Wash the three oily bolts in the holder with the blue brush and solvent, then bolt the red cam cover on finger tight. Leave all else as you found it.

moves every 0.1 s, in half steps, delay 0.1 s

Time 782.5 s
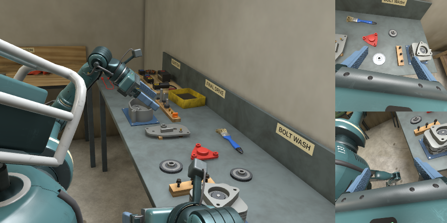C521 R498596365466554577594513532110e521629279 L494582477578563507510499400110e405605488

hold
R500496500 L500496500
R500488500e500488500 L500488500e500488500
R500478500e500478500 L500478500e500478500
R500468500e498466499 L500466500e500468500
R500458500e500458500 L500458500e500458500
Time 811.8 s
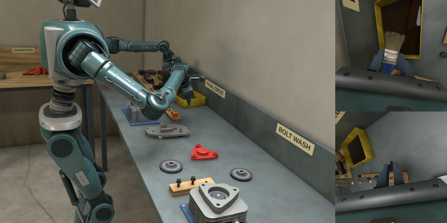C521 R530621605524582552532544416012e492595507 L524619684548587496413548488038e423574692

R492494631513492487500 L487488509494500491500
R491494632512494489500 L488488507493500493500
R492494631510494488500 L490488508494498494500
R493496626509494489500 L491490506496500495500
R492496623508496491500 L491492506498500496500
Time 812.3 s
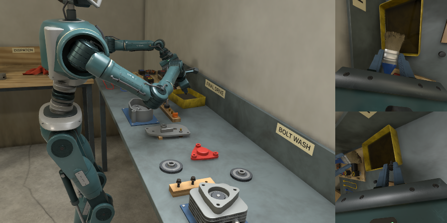C521 R528619639528573562543548424012e491595534 L521616686555583490417553484038e416574695

R495496608507498493500 L491492506498500496500
R495496589506498494500 L492494505497500498500
R499498561503498495500 L495494504497500498500
R501500536502500497500 L496496502
R501500517
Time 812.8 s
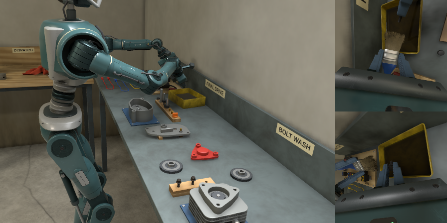C521 R526618666531568567549549428012e485587557 L519614688557581488418555483038e413574696

hold
hold
L500500500
hold
hold
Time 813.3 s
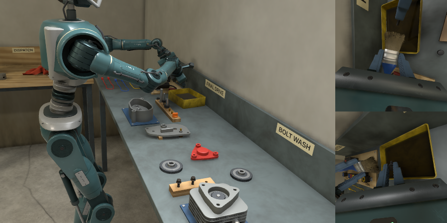C521 R526618668531567567549549428012e484586559 L519614688557581488418555483038e413574697

L505504492
L511510483
L514516478501500498500
L514516478
L514514478
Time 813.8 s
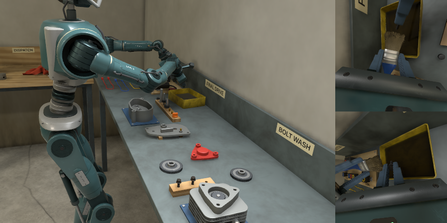C521 R526618668531567567549549428012e484586559 L521616684557581488419555483038e414575696

L515512481
L508508488
L502504497
R500500500
hold
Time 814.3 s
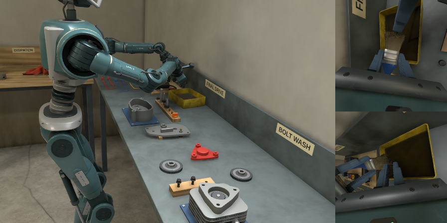C521 R526618668531567567549549428012e484586559 L523618681558581489419556483038e417576694

hold
L501500498
hold
L501500498
hold
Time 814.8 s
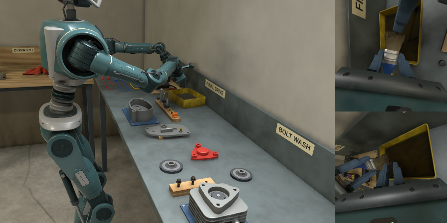C521 R526618668531567567549549428012e484586559 L523618681558581488419556483038e417576694

hold
L501500498
hold
hold
hold
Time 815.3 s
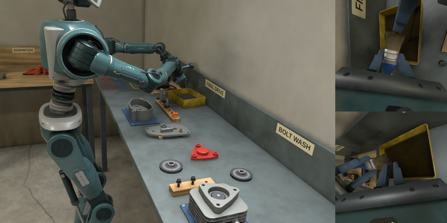C521 R526618668531567567548549428012e484586559 L523618681558581489419556483038e417576694

L508492495
L512488496
L498506499
L480526501
L476522497
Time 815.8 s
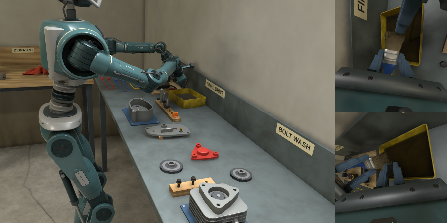C521 R526618667531567567548549428012e484586559 L524618680558581489419556483038e418576694

L489500491
L514488500
L534486510
L527484506
L506488494
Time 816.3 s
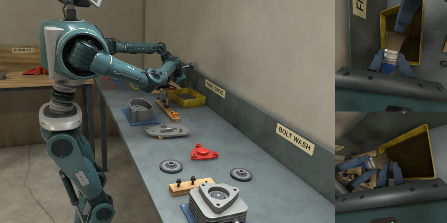C521 R526618668532567567548549428012e484586559 L525618681557581488418555483038e418576694

L485506493
L473526497
L476522497
L489500491
L516488498
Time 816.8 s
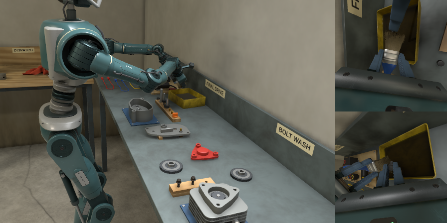C521 R526618668531568567548549428012e484586559 L521620680558581489419556483038e415577695

L534486510
R499500502502498501500 L527484506
L508486495
R497500501 L485506493
L473526497
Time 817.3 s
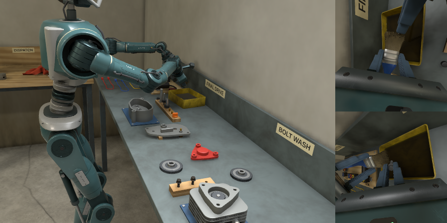C521 R526618668531567567549549428012e484586559 L525617681557581489418555483038e419576694

L476522497
L491500492
L516486498
L535484508
L527484506
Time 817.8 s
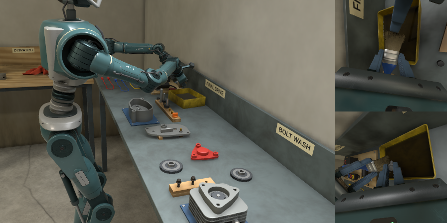C521 R526618667531567567549549428012e484586559 L523619680557581489419555483038e416577694

L508488495
L485506493
L473524497
L477522495
L491500492
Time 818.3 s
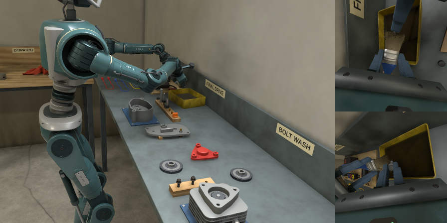C521 R526618668531567567549549428012e484586559 L522620681558581489419556483038e416577694

L516486498
L534484510
L527484506
L508488495
L487506491
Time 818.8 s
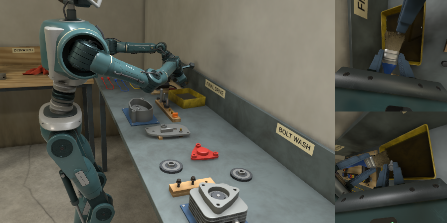C521 R526618668531567567549549428012e484586559 L525617681557581489418555483038e419576693

L473524497
L477520495
L491500492
L516488498
L534484510
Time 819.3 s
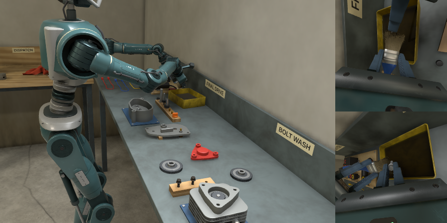C521 R526618668531567567549549428012e484586559 L521620680558581489419556483038e415577695

L527484506
L508486495
L485506493
L474524495
L477520495
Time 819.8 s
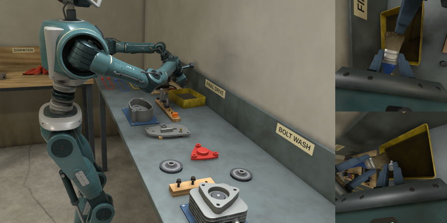C521 R526618668531567567549549428012e484586559 L523618680558581489419556483038e418576694

L491500492
L516488498
L536486511
L532490513498500499500
hold
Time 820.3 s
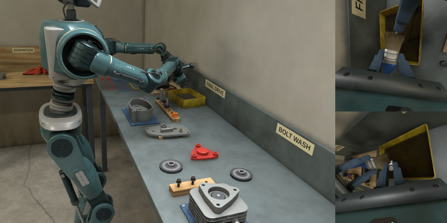C521 R526618668531567567549549428012e484586559 L525618681557581488418555483038e418577694

L503496499
hold
L502496497
L501490491
L497488486
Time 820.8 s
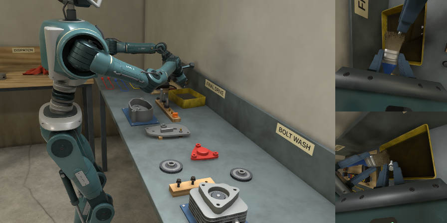C521 R526618668531567567549549428012e484586559 L526618682558581489419556483038e419577693

L485504490
L474524495
L476520497
L491500492
L516488498
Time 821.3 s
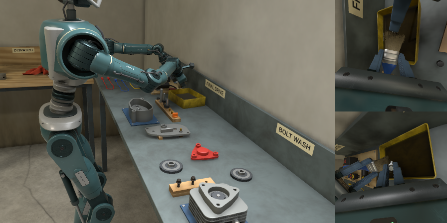C521 R526618668531567567549549428012e484586559 L521620680558581488419556482038e415577695

L535484508
L529484507
L508486495
L485506493
L475524498
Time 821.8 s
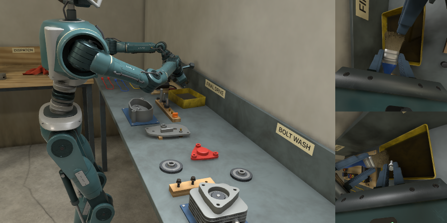C521 R526618668531567567549549428012e484586559 L525617681558581488419555483038e419576693

L477520495
L492500490
L516488498
L534484510
L529482507
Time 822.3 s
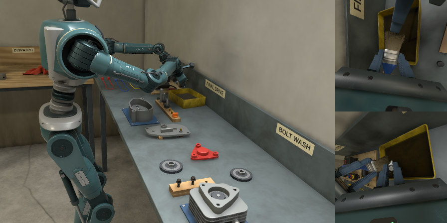C521 R526618667531567567549549428012e484586559 L523618680558581488419556483038e416577694

L508486495
L485506493
L475526498
L477520495
L491500492
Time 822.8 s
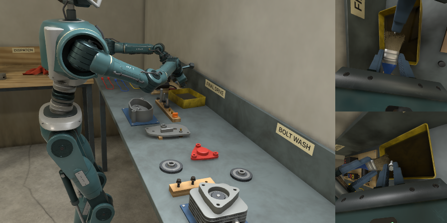C521 R526618668531567567549549428012e484586559 L522620681558581488419556482038e416577694

L516486498
L536484511
L531490511
L516494505
hold
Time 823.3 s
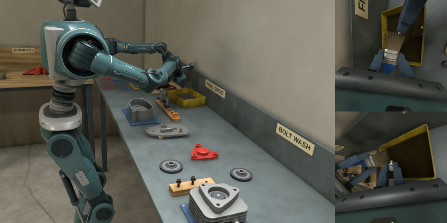C521 R527618668531567567549549428012e484586559 L526618681557581488418555483038e419577693

hold
R499500490 L497492508500500500500
R500502474 L492488516502500501500
R505504448496500502500 L500496512506500506500
R507506426493500503500 L514510497511500512500
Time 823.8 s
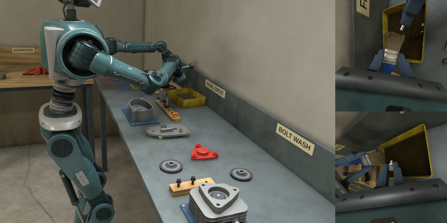C521 R526618666531567568549550428012e485588556 L525616683557581488418555483038e419576694

R509506401492500505500 L528524482520502525500
R509506382491500506500 L532534476526502533500
R509506375490500505500 L533542474530504538500
R509506371488500507500 L528550478531504541500
R510506373486500507500 L517556485525504535500
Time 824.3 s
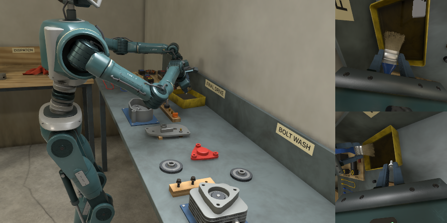C521 R528619640529572563547547425012e492594533 L532624679537593503407537494038e436573684

R509506371486500507500 L508558491518504524500
R508506372486502507500 L501548498510502511500
R508506372485502509500 L500532500
R508506369483500508500 L500516500
R509506368483500508500 L500506500
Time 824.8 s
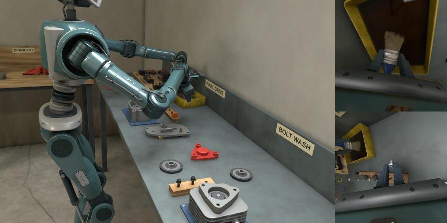C521 R531621603524582552543539419012e493594507 L534637677520597516402520500038e449574671

R509506368483502508500
R509504371484502511500
R509504371484500511500
R509506371483500508500
R509504371483502508500
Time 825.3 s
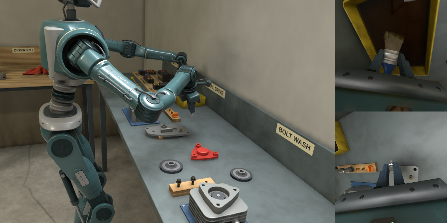C521 R533622569518590540540530413012e488588484 L534637677520597516402520500038e449575671

R508504369483502508500
R509504371483502508500
R508504369483502508500
R509502371483502508500
R509502371485500509500
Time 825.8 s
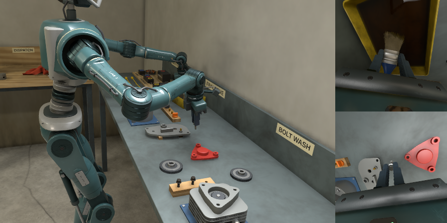C521 R535624535512596525537519409012e480579466 L534637677520597516402520500038e449575671

R508504372486500507500
R508504372484502506500
R508502372484502506500
R509502371487502506500
R508502372487502506500
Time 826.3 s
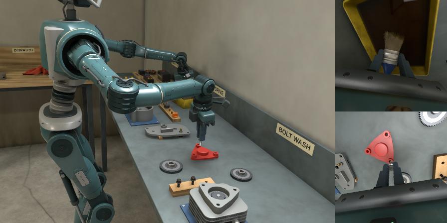C521 R537625502505599512535509407012e471569455 L534637677520597516402520500038e449575671

R508504372488500504500
R510506378490500505500
R508512384491502503500
R506522409492500502500
R504530434494500501500
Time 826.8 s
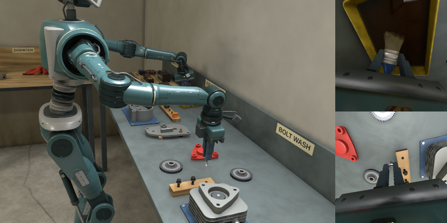C521 R539627470500600503534502406012e466564451 L534637677520597516402520500038e449575671

R502528468
R500522488497500501500
R501512498
hold
R500500500
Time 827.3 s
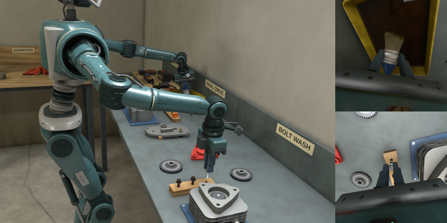C521 R539633463500600500534500406012e466565451 L534637677520597516402520500038e449575671

hold
hold
R499504502
R497508501
R497512501
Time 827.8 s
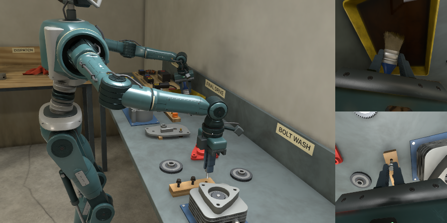C521 R539633463500600500534501406012e466565451 L534637677520597516402520500038e449575671

R498512499
R500512500498500499500
R500512500
R499512502
R498512499
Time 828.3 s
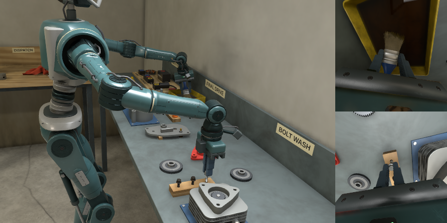C521 R539637463500600500534500406012e466566451 L534637677520597516402520500038e449575671

R498512499
R500512500
R500512500
hold
hold
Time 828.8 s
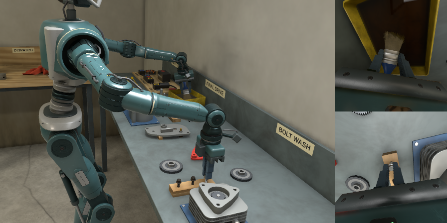C521 R539639463500600500534500406012e466567452 L534637677520597516402520500038e449575671

R500502500500500500516
hold
hold
hold
R500498500
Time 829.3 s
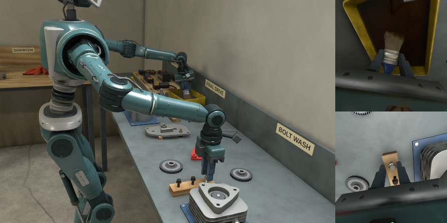C521 R539640463500600500534500406028e466567452 L534637677520597516402520500038e449575671

R500484500
R496470500
R484464495
R472466489500502500500
R458474485
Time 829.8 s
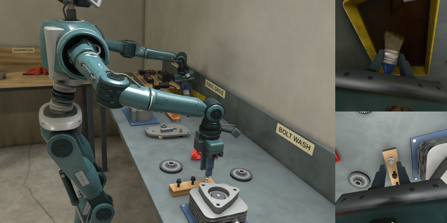C521 R537634463500600500534500406028e464564450 L534637677520597516402520500038e449575671

R451482483
R459496486
R475508491
R489510495
hold
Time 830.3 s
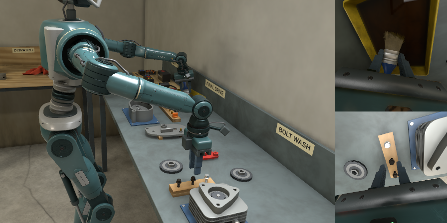C521 R527632459500600500533500406028e457553446 L534637677520597516402520500038e449575671

hold
hold
R502512501500476500500
R501526498499452502500
R501534498499458502500
R501532498500474500500
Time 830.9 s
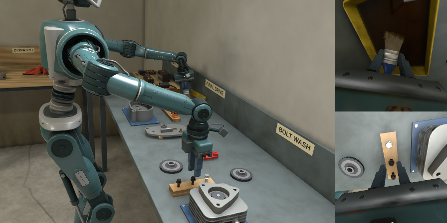C521 R527635459500600500548500412028e457554446 L534637677520597516402520500038e449575671

R500520500
hold
R500500500500500500500
hold
R500498500500500500487
hold
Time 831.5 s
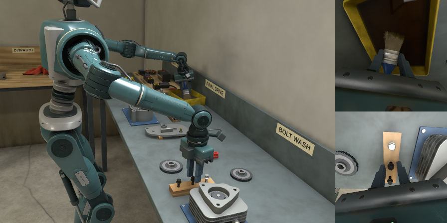C521 R527639459500600500558500419028e458556446 L534637677520597516402520500038e449575671

hold
R500500500
hold
R500504500
R500508500
R500508500
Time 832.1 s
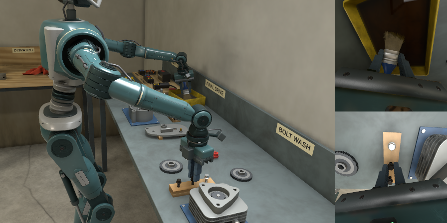C521 R527639459500600500558500418015e458556446 L534637677520597516402520500038e449575671

hold
hold
R498504499500500500485
hold
hold
hold
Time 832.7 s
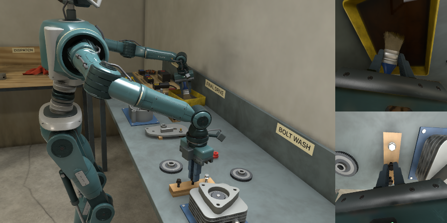C521 R527640459500600500558500418012e458556446 L534637677520597516402520500038e449575671

R500500500 L501498498
R500488500 L501494498
R499474509 L501490498
R495460526503500499500 L499488502
R490460556506500499500 L499488502
R485468586506502499500 L501486503
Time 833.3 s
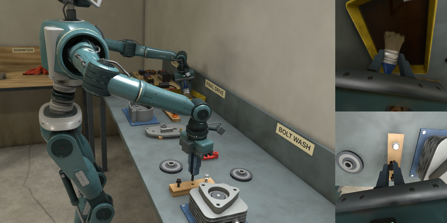C521 R527634463500600501558500418012e457554446 L534635677520597516402520500038e449574671

R483476608508502498500 L502484501498500499500
R483478620511504498500 L500484500497500498500
R481478623512504496500 L497486501498500496500
R481480623512502496500 L494486501497498493500
R479480625513502494500 L493486503495498492500
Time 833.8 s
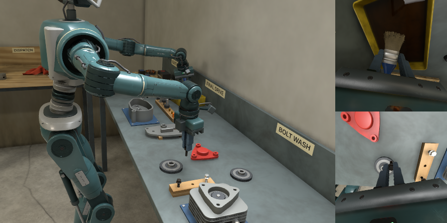C521 R523628489503600508556505417012e458555446 L534632677522597514402522500038e447573673

R482480624513504494500 L492486505494500491500
R481478626515504495500 L492486505494500491500
R481478626515504495500e541546529 L492486505492498490500
R482480624516504494500e543542533 L492486505492498490500
R482480624518504495500 L491486506490498489500
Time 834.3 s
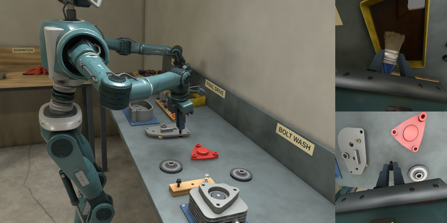C521 R518622521509598520554512417012e466565451 L532628678529595510404529497038e441573679

R483480627518504495500 L488486507491498487500
R487482627518504495500 L488486507490498486500
R492486628516504494500 L488486507490500486500
R494488627516504494500 L488486507490500486500
R499492628518504495500 L488488504490498486500
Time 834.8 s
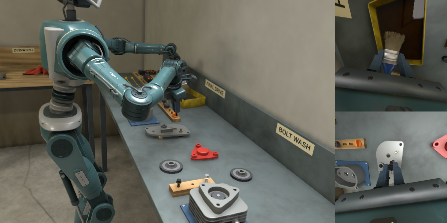C521 R514616554515593534552522417012e480579466 L529624680539592502408539493038e433574686

R502494630518504495500 L487488506490498489500
R507500626518504495500 L488488507492498490500
R512502626518504495500 L491488506492500490500
R514504626518504495500 L490488505492500490500
R517504625516504494500 L490490505492500490500
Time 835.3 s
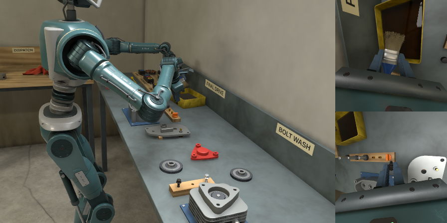C521 R515615588521586547550532419012e490591491 L526621681549587495413548488038e425575691

R517506625516504494500 L490490505493500493500
R517508625516504494500 L491490506494498494500
R520508624516504494500 L491490503494498494500
R520508624515504495500 L491492503496500495500
R520508624515504495500 L493494503496500495500
